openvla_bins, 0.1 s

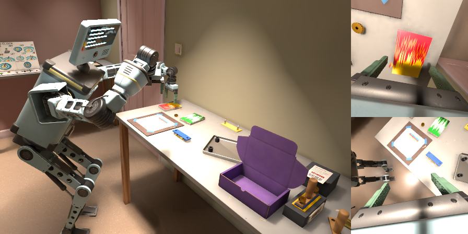R -128 -128 1204, -6 62 79, 100 2 6, 110. L -36 -135 1852, -6 91 41, -55 -37 74, 110. Base. Camera 700, 5 -91 -40

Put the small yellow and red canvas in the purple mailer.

128 128 128 128 128 128 255 127 135 131 128 128 128 255 128 128 128
